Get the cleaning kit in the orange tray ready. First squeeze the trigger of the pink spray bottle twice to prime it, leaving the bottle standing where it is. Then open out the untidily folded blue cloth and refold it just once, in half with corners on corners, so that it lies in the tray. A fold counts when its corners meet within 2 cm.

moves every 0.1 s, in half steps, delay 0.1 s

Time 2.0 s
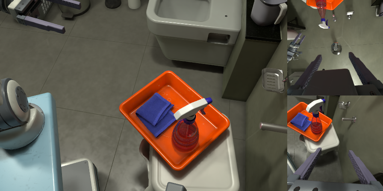C558 R521634266543578546586478455080e440535226 L450605370594512469531501595080e404541346

hold
R500500503 L503504500501502501500
R502502507501498501500 L507508498502506504500
R503504511501496501500 L518520495503514508500
R503504514503494503500 L528530493506524511495
R504506520502492504500 L539544490512534517500
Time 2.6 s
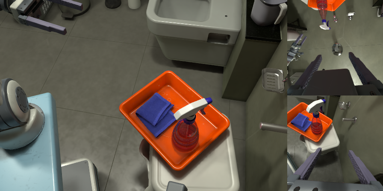C558 R521634267543578546587479455080e441535227 L452607370593514466534500594080e404541346

R505508527503488506500 L549554488519540523496
R507512534504486507500 L556562487528546529500
R509514541507482507500 L557564485534548531497
R510514548509480508500 L556564487541550530500
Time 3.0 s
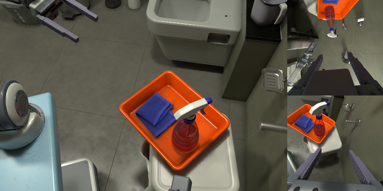C558 R522636272536578551591483461080e448536228 L461617368578532446558497582069e413543352

R510516553510476510500 L556564487545550528500
R510518556513474509500 L555564488546550527500
R512520560515472511497 L556562487548550525495
R512520563517472511500 L556562487549548521500
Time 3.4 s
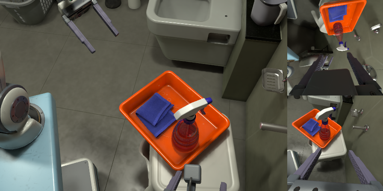C558 R524639281524576560596490474080e460538231 L471628366552559438580491559064e424544351

R512520563517470511500 L558562488549548518497
R512520563519470509500 L558564488549550515500
R514520562519468509500 L559566487550550514497
R514520562520468508500 L560568485550552511500
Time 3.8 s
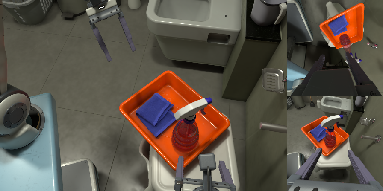C558 R525642291509572569599498489077e471543234 L479638364529578445594488533061e431544348

R512520560520470508500 L563570485548552507497
R512520560520472505500 L566572485548554504500
R512518558519472504500 L569576485548554501496
R510516553516476501500 L573582483545556498500
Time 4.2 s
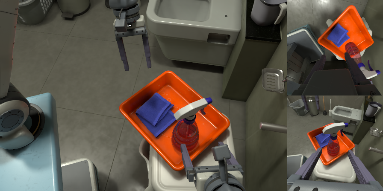C558 R527645301493563577600503507077e484551239 L490650362509593464599489499055e442546344

R509514549514478499500 L577590482542556496496
R509514544513482498500 L574596482538554494500
R508512538511484500497 L567602483532548495500
R507510531508488500500 L550598487524538498500
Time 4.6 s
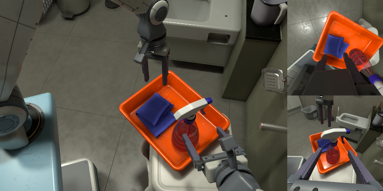C558 R529649311480556581597502523077e494561244 L504667359502599490591494460047e459553340

R504508525506490500500 L532590492516528501497
R504506520504492498500 L514570497509518503500
R503504514 L504550498506512503500
R503502508 L500528500
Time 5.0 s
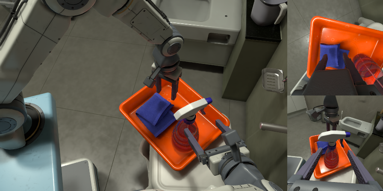C558 R530650315475553581596501529074e496565247 L510682358500600499583499445044e468561340

R502500504501498499500
hold
R500500500 L500500500
hold
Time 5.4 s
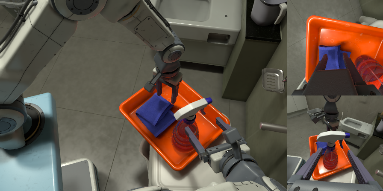C558 R530650316475553581595500530074e497565247 L510685358500600500582500443044e469562340

hold
R499502504
R497504509500502500500
R494510519
R490518529501502501500
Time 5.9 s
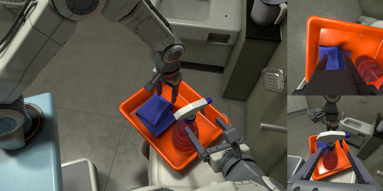C558 R530651317475553581596500529074e497565248 L510685358500600500582500443044e469562340

R484526540501502501500
R483532550
R482534552500502500500
R486532550
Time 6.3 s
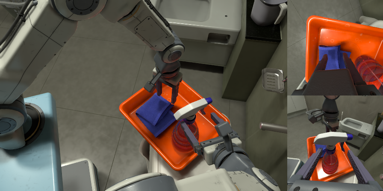C558 R528654323476552582596500528074e497568251 L510685358500600500582500443044e469562340

R489524539
R493518529500502500493
R493510516
R495504506500500500491
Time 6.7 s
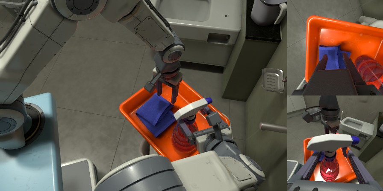C558 R526659330477552582596500528067e497571257 L510685358500600500582500443044e469562340

R493502502
R491502497499500501490
R491502497
R491500497
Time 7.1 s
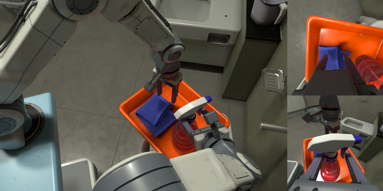C558 R524660331476552582596500527054e497570257 L510685358500600500582500443044e469562340

R493500499500500500500
hold
hold
R500500500500500500490
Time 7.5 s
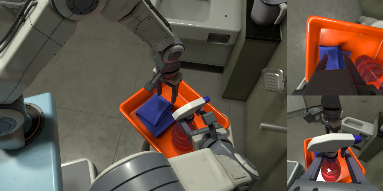C558 R524660330477552582596500527054e497570257 L510685358500600500582500443044e469562340

R500500500500500500490
R500500500500500500490
R500500500500500500490
hold
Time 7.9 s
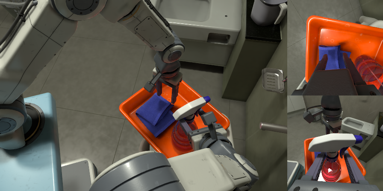C558 R523660330477552582596500527049e497570257 L510685358500600500582500443044e469562340

hold
R503502500
R504502501499498499510
R507502501499498499508
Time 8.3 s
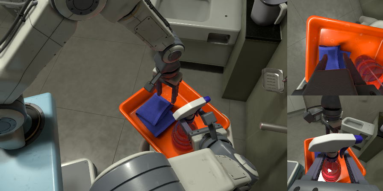C558 R524660330476552582596500527052e497570257 L510685358500600500582500443044e469562340

R507502504499498499505
R507500504500500500500
R506500503500500500506
hold
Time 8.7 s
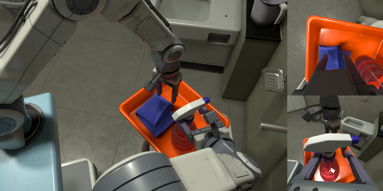C558 R525660331476553582596500528072e497571257 L510685358500600500582500443044e469562340

hold
hold
R500500500500500500495
R499500499
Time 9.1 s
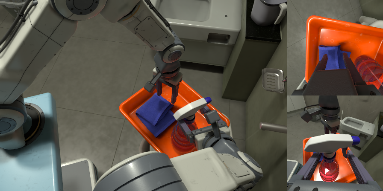C558 R525660331476553582596500528072e497571257 L510685358500600500582500443044e469562340

R496500499500500500492
R491500497
R491500497500500500490
R491500497
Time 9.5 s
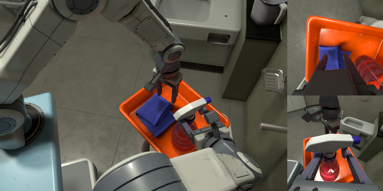C558 R524660331476553582596500528054e497570257 L510685358500600500582500443044e469562340

R494500497
hold
hold
R499500499499500501496
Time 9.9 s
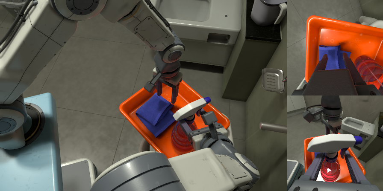C558 R524660330476553582596500528053e497570257 L510685358500600500582500443044e469562340

R500500500499500501490
R500500500500500500490
R500500500500500500490
R500500500500500500490
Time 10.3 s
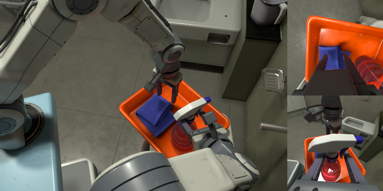C558 R524660330476553581596500528050e497570257 L510685358500600500582500443044e469562340

hold
hold
R501500501 L500506500
R503500503500500500510 L500514503
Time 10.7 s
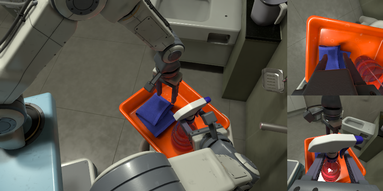C558 R524660330476553581596500528049e497570257 L510685358500600500582500443044e469562340

R507500504500500500507 L500530506
R507500504500500500506 L502542507
R509500503 L500548506
R506500503500500500512 L500544503
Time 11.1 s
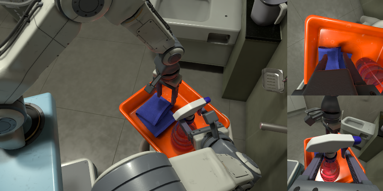C558 R524660331476553581596500528064e497571257 L510689358500600500582500443044e471565341

R504500501 L499534501
L500526500500502500492
R503494494
R504490484 L500506500500500500491
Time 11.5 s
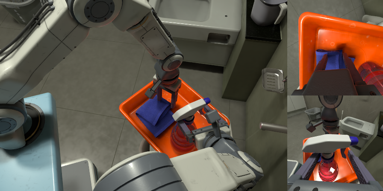C558 R525660331476553581596500528076e497571257 L510695359500600500582500443038e474569343

R509478467
R512468451 L500500500500500500490
R516462441 L500500500500500500490
R516462441 L500500500500500500492
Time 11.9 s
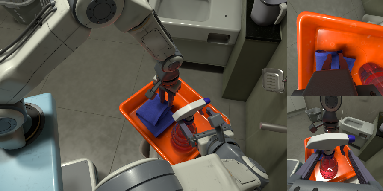C558 R527657326476553581596500528076e497569254 L510696359500600500582500443019e475570343

R512470451
R510478466 L500498500500500500503
R504488481
hold
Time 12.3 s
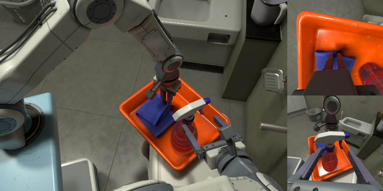C558 R529651318476553581596500528076e496565248 L510696359500600500582500443014e475570343

hold
R500500500 L500500500500500500486
hold
hold
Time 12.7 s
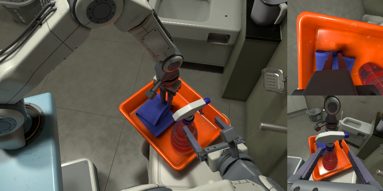C558 R529651317476553581596500528076e496565247 L510696359500600500582500443000e475570343

hold
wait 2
L500496500500500500530
L500492500500500500540
L500484500500500500530
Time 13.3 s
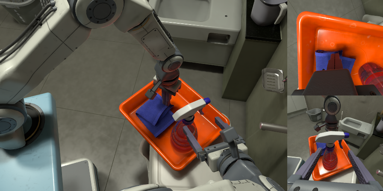C558 R529651317476553581596500528076e496565247 L510696359500600500582500443030e474570343

L500482500
L500484500
hold
hold
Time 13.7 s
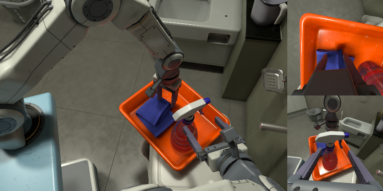C558 R529651317476553581596500528076e496565247 L510693359500600500582500443045e473568342

hold
L499508499
L499516499
L499524499
L500524500
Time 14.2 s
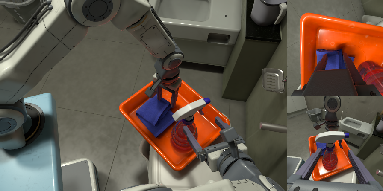C558 R529651317476553581596500528076e496565247 L510694359500600500582500443045e474569342

L500518500
L500508500500500497500
hold
L500500500500500500490
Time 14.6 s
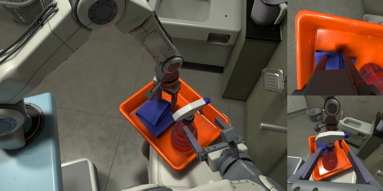C558 R529651317476553581596500528076e496565247 L510697359500600500582500443045e475571343

L500500500500500500500
L500500500500500500497
hold
hold
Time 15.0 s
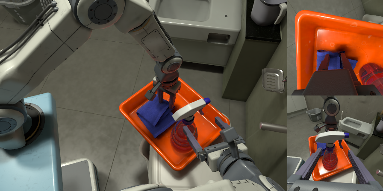C558 R529651317476553581596500528076e496565247 L510697359500600500582500443032e475571343

L500500500500500500490
L500500500500500500490
hold
hold
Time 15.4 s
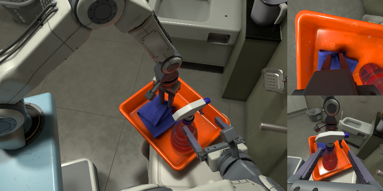C558 R529651317476553581596500528076e496565247 L510697359501600500582500443022e475571343

L501500499500500500490
L501500499500500500490
hold
hold
L500500500500500500494
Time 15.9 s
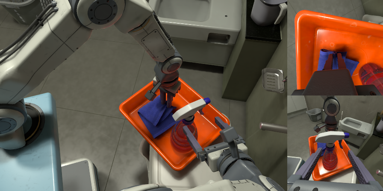C558 R529651317476553581596500528076e496565247 L510697359500600500582500443012e475571343

L500498500500500500494
L500498500500500500494
hold
hold
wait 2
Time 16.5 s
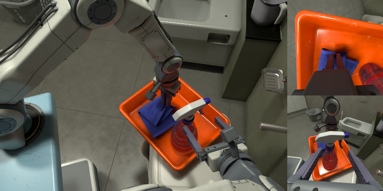C558 R529651317476553581596500528076e496565247 L510697359500600500582500443006e475571343

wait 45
R496498499 L499492499
R494498497501502501497 L499482499
R490496496 L499462499
R490496496503502503500 L499444499497500500500
R483496495503502503497 L496420496
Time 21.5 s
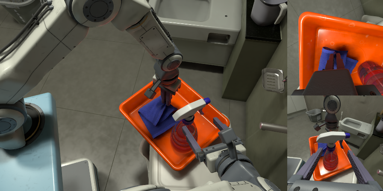C558 R528650316476552582596501527073e496564247 L510693358501600500582500443006e474569342

R477494492504504504494 L497402494496500502500
R471494493504504504500 L497388494
R470492491506506505495 L497382494496500502500
R463492490507506504500 L496380493
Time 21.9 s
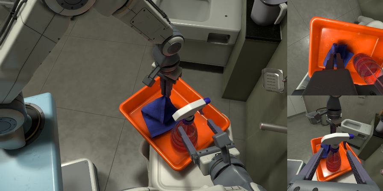C558 R524649315477549584597503525062e494562246 L509674357500600498582499443006e464556338

R459490489509510505494 L496378493496500502500
R453490486510512507500 L496378493496500502500
R451490485510514507495 L494380495496500502500
R450490486510514504500 L494380495496500502500
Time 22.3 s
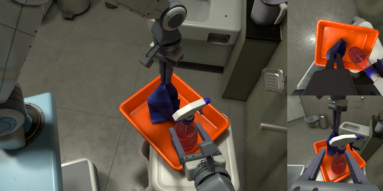C558 R516648313481544588598505519051e491558244 L509653356500600496582498443006e453548334

R450490489509512503495 L494384495496502502500
R453492492509512503500 L497394494494504500500
R454492493507512501496 L497408494494508500500
R457496496506510500500 L498432496496518499500
